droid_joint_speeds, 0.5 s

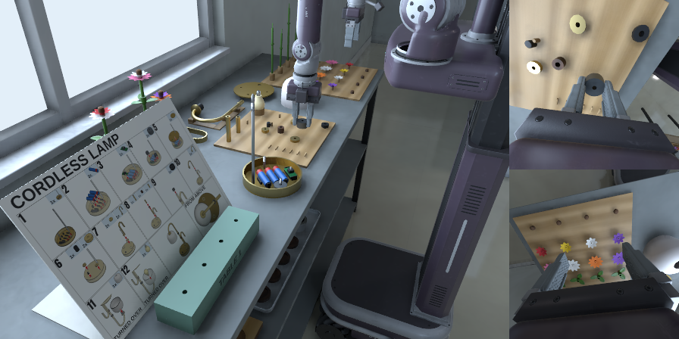R joints 39 27 28 103 0 22 -39, 340 -414 988, 0 0 -100, 0 100 0, 94. L joints -20 49 25 106 10 1 108, 360 81 865, -1 0 -100, -99 -13 1, 31. Torso joints 822. Base. Camera 25 1161 1421, 35 -76 -55, -91 -42 0

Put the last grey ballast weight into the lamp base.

[0.00, -0.04, -0.02, 0.02, 0.00, 0.04, -0.01, 0.00, 0.58, -0.16, 0.00, 0.10, -0.10, 0.07, 0.07, 0.70, -0.017, 0.000, 0.000, 0.000]
